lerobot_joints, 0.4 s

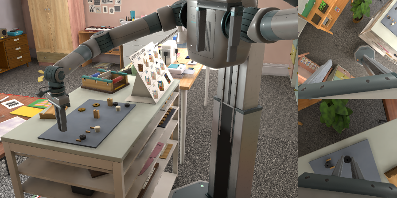R joints 71 23 -87 60 -103 78 23, 740 -203 55, 0 0 -100, 25 -97 0, 26. L joints 123 76 -84 124 -61 115 -125, 385 421 495, 0 -1 -100, 0 -100 1, 128. Torso joints 856. Base. Camera 923 1087 698, -41 -83 -38, -89 45 -2
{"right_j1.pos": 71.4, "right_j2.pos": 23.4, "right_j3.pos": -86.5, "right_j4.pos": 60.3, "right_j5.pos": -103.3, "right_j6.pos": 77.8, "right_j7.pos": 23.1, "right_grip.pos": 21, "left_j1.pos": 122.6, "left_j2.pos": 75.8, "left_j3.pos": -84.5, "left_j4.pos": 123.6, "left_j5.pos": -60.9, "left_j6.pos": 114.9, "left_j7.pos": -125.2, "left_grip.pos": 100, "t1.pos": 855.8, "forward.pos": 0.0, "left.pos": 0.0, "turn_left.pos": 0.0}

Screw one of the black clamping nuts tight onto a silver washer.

{"right_j1.pos": 73.6, "right_j2.pos": 37.6, "right_j3.pos": -86.8, "right_j4.pos": 79.2, "right_j5.pos": -101.6, "right_j6.pos": 80.5, "right_j7.pos": 8.7, "right_grip.pos": 0, "left_j1.pos": 122.6, "left_j2.pos": 75.8, "left_j3.pos": -84.4, "left_j4.pos": 123.7, "left_j5.pos": -60.9, "left_j6.pos": 114.9, "left_j7.pos": -125.1, "left_grip.pos": 100, "t1.pos": 855.7, "forward.pos": -0.1, "left.pos": 0.2, "turn_left.pos": 0.0}
